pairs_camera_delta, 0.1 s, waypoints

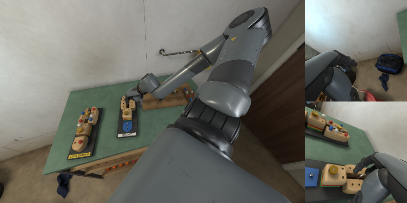R -116 12 639, -1 64 77, -90 -34 27, 47, tips 17 2 124, 27 88 125, 6 44 75, -13 40 67. L -559 331 78, 0 64 77, 79 47 -39, 96, tips 17 13 122, 29 -106 123, 6 -107 125, -18 -107 121. Base. Head -52 50. Camera 629, 0 -64 -77

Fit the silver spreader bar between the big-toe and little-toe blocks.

R: position x=+31 y=-17 z=+12 rotation rx=-0.3 ry=+3.5 rz=+4.2 grip=-9 thumb thumb_x=+0 thumb_y=+11 thumb_z=+0 index index_x=-1 index_y=-11 index_z=+0 middle middle_x=+0 middle_y=+0 middle_z=-2 ring ring_x=+0 ring_y=+0 ring_z=-2 | L: position x=+0 y=+0 z=+1 | base forward=+0 left=+0 turn_left=+0.0 | head pan=+0.5 tilt=-0.1
